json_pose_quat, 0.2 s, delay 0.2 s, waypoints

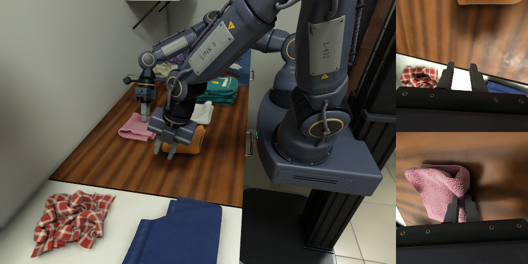R 613 -8 820, 0 48 -88, 0 -88 -48, 11. L 432 263 912, 34 0 -94, -94 0 -34, 28. Base. Camera 229 719 1349, 18 -78 -61, -98 -21 -3
{"right": {"position": [0.613, -0.008, 0.820], "rotation": [0.248, -0.969, -0.002, -0.001], "gripper": 0.011}, "left": {"position": [0.432, 0.263, 0.912], "rotation": [0.122, -0.698, 0.695, -0.123], "gripper": 0.028}, "base": [0.000, 0.000, 0.000]}

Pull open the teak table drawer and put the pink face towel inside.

{"right": {"position": [0.612, -0.002, 0.861], "rotation": [0.241, -0.971, -0.002, 0.001], "gripper": 0.005}, "left": {"position": [0.432, 0.263, 0.911]}, "base": [-0.001, 0.000, 0.000]}
